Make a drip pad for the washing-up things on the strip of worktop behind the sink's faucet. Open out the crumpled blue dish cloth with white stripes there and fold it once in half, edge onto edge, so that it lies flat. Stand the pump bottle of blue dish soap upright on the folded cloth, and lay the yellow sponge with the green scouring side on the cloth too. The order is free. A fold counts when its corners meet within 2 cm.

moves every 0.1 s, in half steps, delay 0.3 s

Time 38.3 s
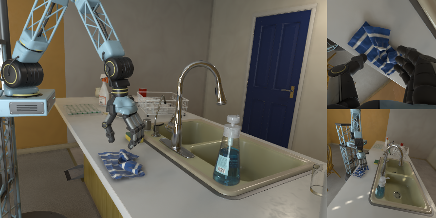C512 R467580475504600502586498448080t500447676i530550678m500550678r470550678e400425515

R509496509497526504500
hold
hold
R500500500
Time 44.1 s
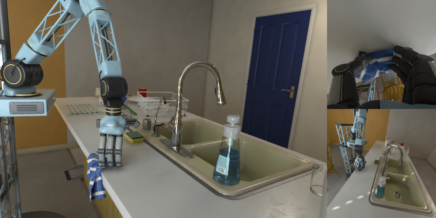C512 R456600472500600499507499400059t500458676i530540678m500540678r470541678e415434522

R496504511499464498500
R500504513499464498500t500498500
R500504513500464500500
R500504513500464500500t500497501
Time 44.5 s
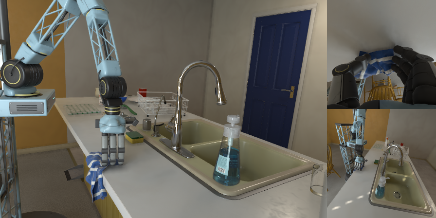C512 R456600475501600499535499406058t500459675i530540678m500540678r470542678e412433520

R504504513500464500500
R505506515500464500500t500497501r500499500
R511506517500464500500
R519504520500468500500
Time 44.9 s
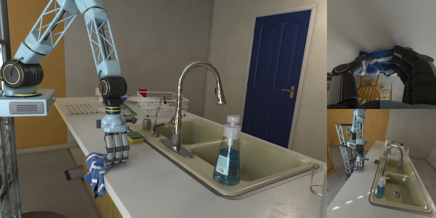C512 R456600477501600499554499416059t500458676i530540678m500540678r470541678e411432518

R531504527499472498500t500497501
R543506532499478498500t500497501
R550504533499484498500
R555506533r500501500
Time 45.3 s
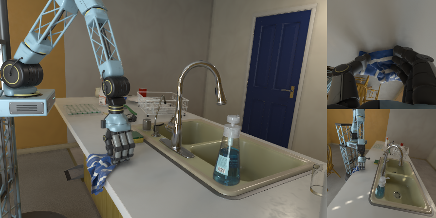C512 R459600481501600500572499431060t500457676i530540678m500540678r470540678e411432517

R551506530
R539504525
R526504516499500498500t500500499
Rt500501500r500502500
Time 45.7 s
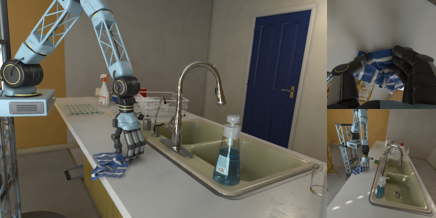C512 R469600487500600500577500436061t500456676i530540678m500540678r470540678e415435522

R505504502
hold
Rt500501500
hold
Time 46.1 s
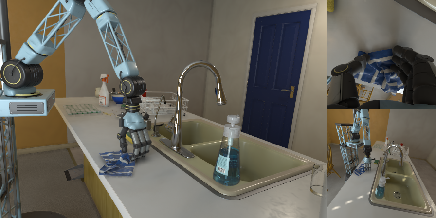C512 R473600489500600500577500436061t500456676i530540678m500540678r470540678e416435523

R500494500
R500482500t500501500
R504462494t500501500
R505442484r500499500
R510436466500502500500
R514444444
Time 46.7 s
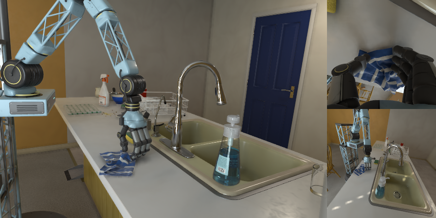C512 R473594488501600499577499436060t500457676i530540678m500540678r470541678e414433524

R519454430500504500500
R521458425500504500500
R515464437
R512474452500502500500
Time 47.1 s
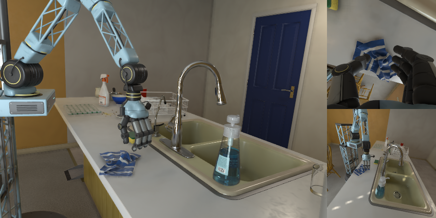C512 R476584478501600499576499435060t500457676i530540678m500540678r470541678e409430522

R506484472
hold
R502498499500500500500
hold
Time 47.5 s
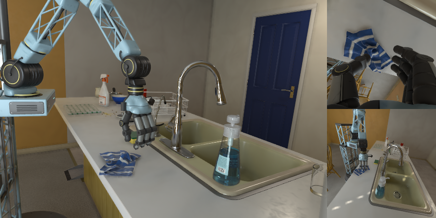C512 R478578468501600500574499433060t500457676i530540678m500540678r470541678e409430518

hold
R500508496500510500500t500504500i500497500m500497500r500497500
R501518488500522500500t500505500i500495500m500495500r500495500
R502534481500538500500t500505500
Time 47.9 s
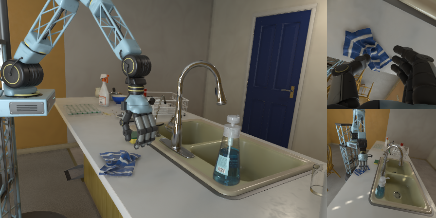C512 R479578468501600500574499433060t500457676i530540678m500540678r470541678e409431517

R503546474500548500500t500505500i500495500m500495500r500495500
R502548477498544501500t500502500i500499500m500499500r500499500
R501542484498532501500t500506499i500497500m500497500r500497500
R500538491500516500500t500502500
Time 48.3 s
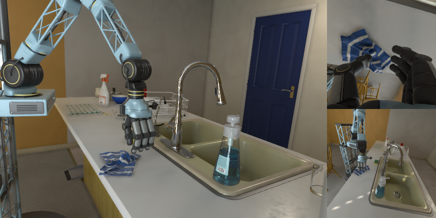C512 R479584464501600500556499417051t500462676i530535678m500536678r470536678e414435517

R499536494t500504499
R500536496t500500501
R500536500t500500501
R500532500t500499500
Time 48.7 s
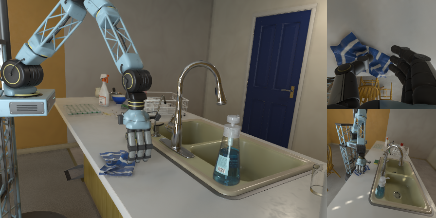C512 R479593462500600500543500410045t500465676i530533678m500533678r470533678e420440516

R499526498
R499514498
hold
hold
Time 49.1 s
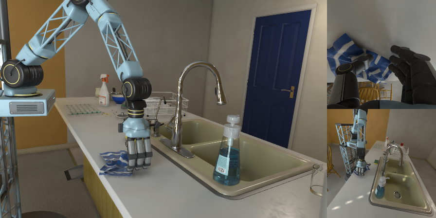C512 R479600461500600500543500410045t500465676i530533678m500533678r470533678e423444514

R500502500
R498502501t500500501
R488504499499492498500
R476504496500482500500
R462504495498472501500
R457506495498466501500
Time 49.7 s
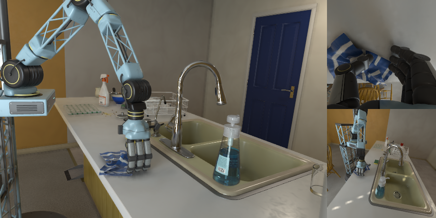C512 R479600461500600500544500410044t500465676i530533678m500533678r470533678e422444513

R454506498500462500500t500498501
R455506500500462500500
R458506501497462499500t500497501
R460506504497464499500
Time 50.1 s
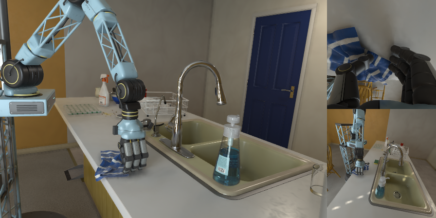C512 R472600461500600500561500421043t500467676i530533678m500533678r470533678e417440509

R462506505500464500500t500496501
R465506506500462500500
R470506508500462500500t500495501
R475506512500464500500
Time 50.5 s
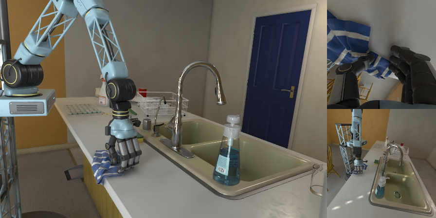C512 R463600461500600500582500442043t500467676i530533678m500533678r470533678e412437505

R480506514500464500500t500495501
R485506514499462498500
R486506516499462498500
R486506516500464500500t500495501
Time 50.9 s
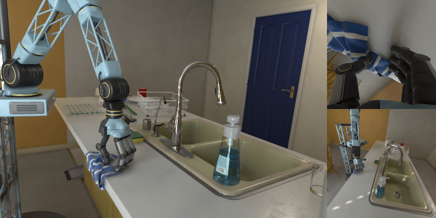C512 R458600463500600500593500462044t500466676i530533678m500533678r470533678e408434502

R488506517500462500500
R488506517500462500500
R488506517499464498500
R491504518499464498500
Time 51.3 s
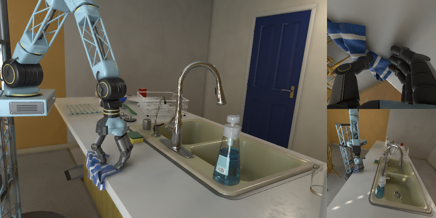C512 R456600466500600500600500491045t500465676i530533678m500533678r470533678e405433500

R491506518502462499500
R491506518502464499500t500497501
R492506515502466499500
R494506514502470499500t500498501
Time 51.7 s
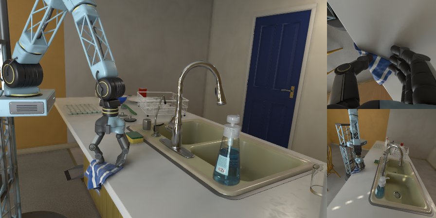C512 R454600469500600500598500518046t500464676i530533678m500533678r470533678e402432499

R495506512502480499500
Rt500499501
hold
R498504501t500499501
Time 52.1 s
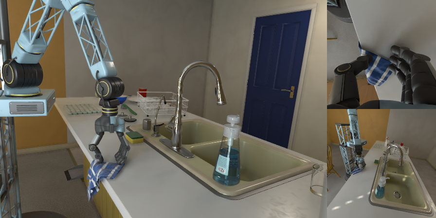C512 R453600472500600500593500536046t500463676i530533678m500533678r470533678e401431498

hold
R499506503t500500501
hold
hold
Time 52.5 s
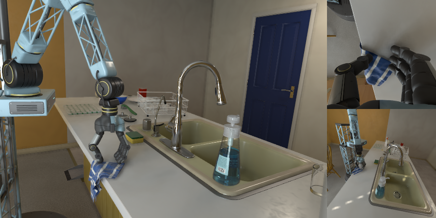C512 R453600472500600500593500538046t500464676i530533678m500533678r470533678e401431498

hold
hold
Rt500501500
hold
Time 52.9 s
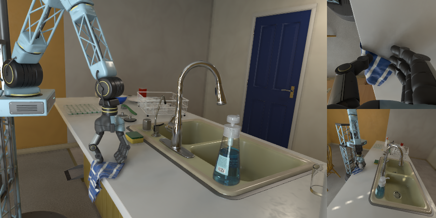C512 R453600472500600500593500538046t500464677i530533678m500533678r470533678e401431498

R507506505501502497500
R521506510
R539506516501502497500
R556506519501504497500t500501499
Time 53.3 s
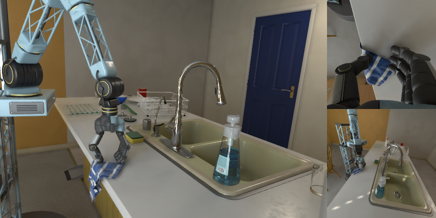C512 R453600472500600500593500538045t500464676i530533678m500533678r470533678e401431498

R566506521t500502499
R569504522503504496500
R571504516503510496500
R572504509501518497500
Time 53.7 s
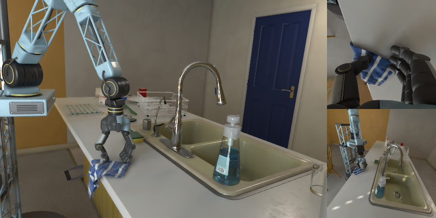C512 R462600475500600500593500536046t500464676i530533678m500533678r470533678e406434501

R571504503501522497500
R571504498501524497500
R569504490501528497500
R570504483499532498500
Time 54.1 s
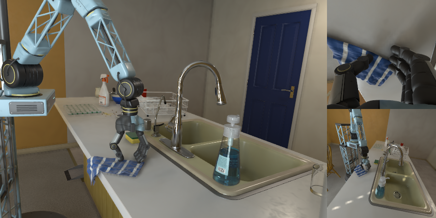C512 R476600477501600500596499527045t500465675i530533678m500533678r470533678e413438503

R568504475499534498500
R564506471501536497500t500501501
R553504471501530497500
R538504479499524498500
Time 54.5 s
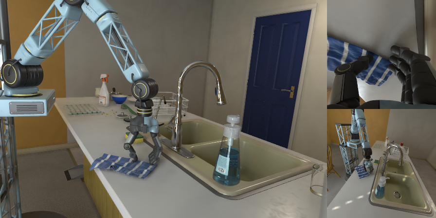C512 R490600475501600500600499507045t500465675i530533678m500533678r470533678e421445505

R523506488498514496500
hold
R504506498
hold
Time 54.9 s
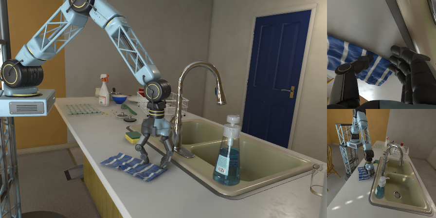C512 R500600470500600500599500487045t500465676i530533678m500533678r470533678e425450506

hold
R500488500i500501500m500501500
R498474501t500497500i500504500m500504500r500504500
R493450504501504497500t500492500i500508500m500508500r500508500
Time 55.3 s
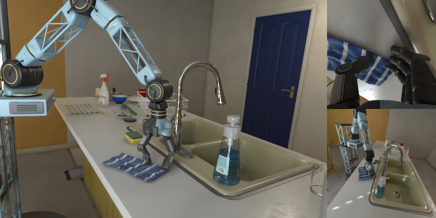C512 R500600469501600499599499486045t500465676i530533678m500533678r470533678e425450506

R482432509500510500500t500489500i500510500m500510500r500511500
R466424517500522500500t500487500i500512500m500511500r500511500
R453430526501530502500t500488500i500512500m500511500r500511500
R445434528501534502500i500508500
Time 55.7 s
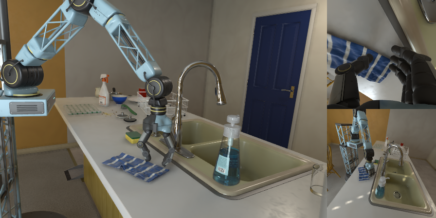C512 R499593470502600500599498484053t500461676i530537678m500538678r470538678e421444508

R448438526501532502500
R459452521501526502500
R471468514501518502500
R485486505
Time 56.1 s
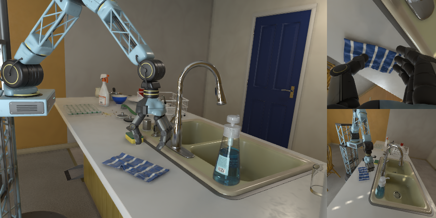C512 R490578475502600499593498464076t500449676i530549678m500549678r470549678e410432516

R495496503501502502500
hold
hold
R496506493t500498500i500502500m500502500r500502500
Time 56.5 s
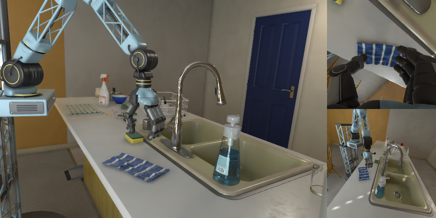C512 R484572477501600499589499454078t500448676i530550678m500550678r470550678e406428519

R491514482500502500500t500495500i500505500m500505500r500505500
R481528467t500491500i500508500m500508500r500508500
R475540454500504500500t500489500i500511500m500511500r500511500
R468552445t500489500i500511500m500511500r500511500
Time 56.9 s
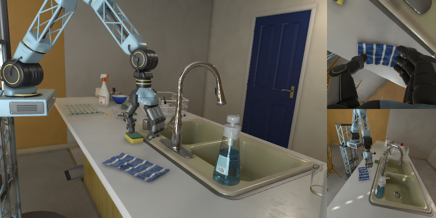C512 R484573476501600500589499454080t500448676i530551678m500551678r470551678e407429518

R467556443500504500500
R473552455
R480546470500502500500
R490540485
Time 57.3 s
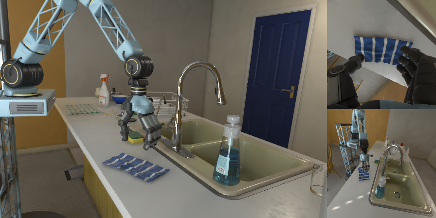C512 R478582467500600500588499452102t500437676i530562678m500562678r470562678e409433511

R495538489
R497536495
R499536498
R498532501
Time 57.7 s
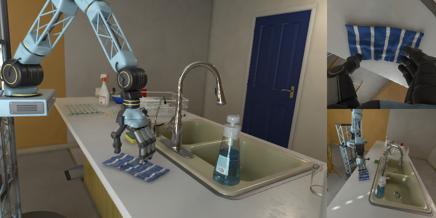C512 R475592461500600500587500450107t500434676i530565678m500565678r470565678e413437506

R500526500
R498516501
R500506500
hold
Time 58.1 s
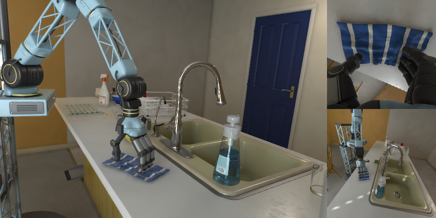C512 R475599460500600500587500451107t500434676i530565678m500565678r470565678e416441504

Rt500499499
hold
R500500500500502500500
R500502504500510500500t500495500i500504500m500504500r500504500
R498502510500518500500t500494500i500506500m500506500r500507500
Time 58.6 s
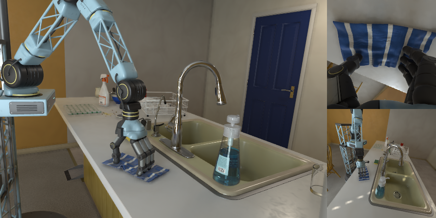C512 R475600460501600500587499450108t500433676i530565678m500565678r470565678e416441504

R497502513500522500500r500508500
R497504513500522500500t500496500r500506500
R499504512500524500500t500496500
R499504512500524500500
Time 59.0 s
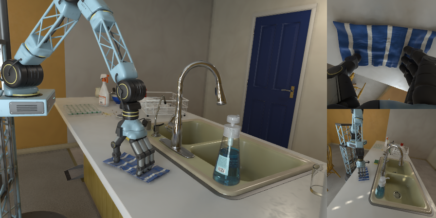C512 R475600462501600500581499441117t500429676i530569678m500569678r470571678e417441506

R499504512500524500500r500501500
R497504513500524500500r500500499
R498504514500524500500i500501500m500501500r500499500
R499504512500522500500
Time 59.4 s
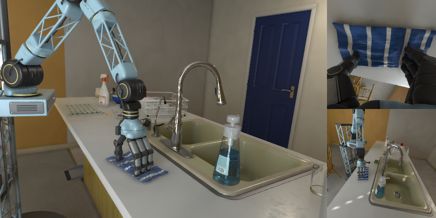C512 R474600464500600500570500429120t500427676i530570678m500570678r470573678e418441510

R499504507
R499504503500504500500r500499500
Ri500501500m500502500
hold
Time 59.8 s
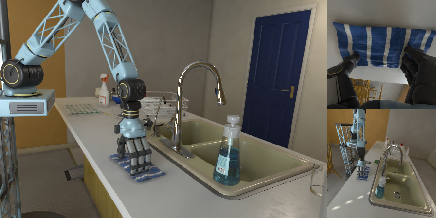C512 R474600466500600500559500420120t500426676i530570678m500570678r470572678e419440513

R500498500r500499501
R500482500r500498501
R500464504t500500501m500500499
R499442521t500501500m500499500r500499500
R499430543500498500500
R500432567500496500500
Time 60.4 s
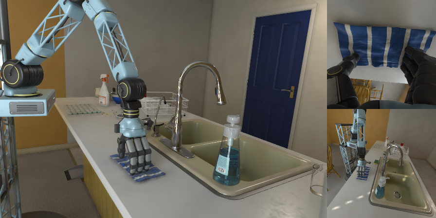C512 R474598466500600500559500419123t500426676i530571678m500572678r470571679e417438514

R499442583500494500500t500501500
R500450589501494502500
R501450587503494501500
R502460571503494501500
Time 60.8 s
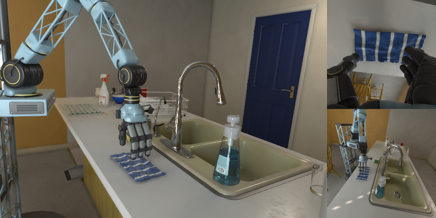C512 R474585477501600500561499421121t500427676i530571678m500571678r470570678e409429524

R500472549
R502488526
R500496509
hold
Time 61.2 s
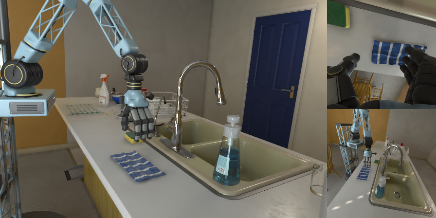C512 R474575494501600500564500423120t500427676i530571678m500571678r470570678e402424532

hold
R499500516500486500500t500502500i500499500m500499500r500499500
R496500533500470500500t500505500i500495500m500495500r500496500
R495502552500454500500t500508500i500492500m500492500r500493500
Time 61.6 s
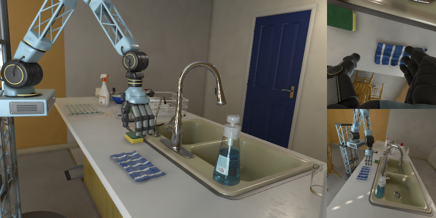C512 R474574495500600500564500423120t500427676i530571678m500571678r470570678e402423532

R493504562500444500500t500511500i500489500m500489500r500490500
R492504569500438500500t500509500i500490500m500495500r500490500
R491502572500438500500t500507500i500495500m500495500r500496500
R491502572500438500500t500502500i500501500m500499500r500501500
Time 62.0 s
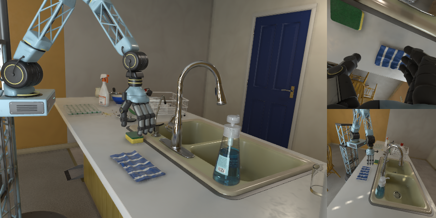C512 R473575502500600500581500441110t500432676i530565678m500565678r470565678e399422533

R492504569500438500500t500497500i500498500m500496500r500499500
R492502569500438500500i500499500m500499500r500499500
R492502569500440500500t500501500i500497500m500497500r500497500
R490502570501440502500i500499500m500499500r500500499
